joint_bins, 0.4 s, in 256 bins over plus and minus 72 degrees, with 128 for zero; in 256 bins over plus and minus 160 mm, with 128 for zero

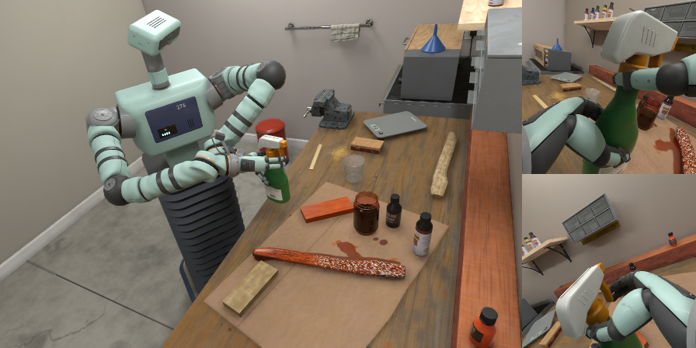R joints 73 20 -49 78 -98 39 -138, 510 180 246, -42 86 -31, 90 43 -1, 53, tips 14 8 105, 16 75 105, 3 71 105. L joints 109 38 -112 116 116 -140 -86, 495 181 158, 82 15 -55, 18 -98 0, 45, tips 13 -11 105, 18 -69 106, 3 -68 105. Torso joints 292. Camera 1293 -166 783, -77 29 -57, 45 88 -15

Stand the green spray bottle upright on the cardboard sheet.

128 127 128 127 129 128 127 211 128 115 129 128 138 128 128 138 128 128 128 128 128 128 128 128 98 128 128 128 128 128 128 128 128 128 128
